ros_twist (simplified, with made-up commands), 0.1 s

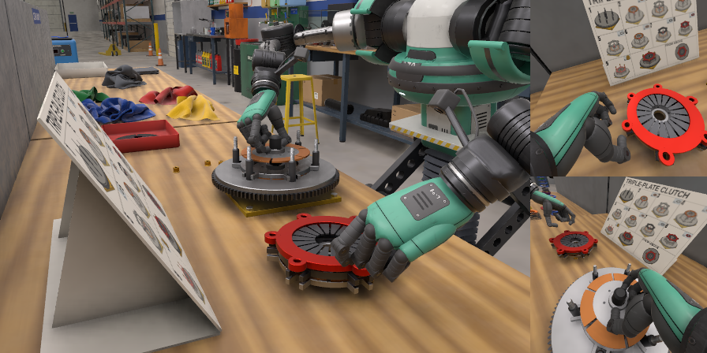R 446 -2 86, -22 38 -90, 87 49 -1, 19, tips 18 24 107, 17 71 108, 6 45 63, -10 43 56, -22 41 51. L 495 408 62, 0 -45 -89, -100 0 0, 27, tips 16 -18 107, 16 -76 108, 6 -43 74, -10 -40 66, -21 -39 60. Base. Camera 796 820 342, -35 -88 -32, -93 37 -1

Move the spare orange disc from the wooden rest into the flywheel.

right_twist: {linear: {x: -0.001, y: 0.001, z: -0.029}, angular: {x: 0.00, y: 0.00, z: 0.00}}
right_gripper: {position: 0.004}
right_thumb: {thumb_x: 0.000, thumb_y: 0.000, thumb_z: 0.000}
right_index: {index_x: 0.000, index_y: 0.000, index_z: 0.000}
right_middle: {middle_x: 0.000, middle_y: 0.000, middle_z: 0.000}
right_ring: {ring_x: 0.000, ring_y: 0.000, ring_z: 0.000}
right_little: {little_x: 0.000, little_y: 0.000, little_z: 0.000}
left_twist: {linear: {x: 0.000, y: 0.000, z: 0.000}, angular: {x: 0.00, y: 0.00, z: 0.00}}
left_gripper: {position: 0.027}
left_thumb: {thumb_x: 0.000, thumb_y: 0.000, thumb_z: 0.000}
left_index: {index_x: 0.000, index_y: 0.000, index_z: 0.000}
left_middle: {middle_x: 0.000, middle_y: 0.000, middle_z: 0.000}
left_ring: {ring_x: 0.000, ring_y: 0.000, ring_z: 0.000}
left_little: {little_x: 0.000, little_y: 0.000, little_z: 0.000}
cmd_vel: {linear: {x: 0.000, y: 0.000}, angular: {z: 0.00}}
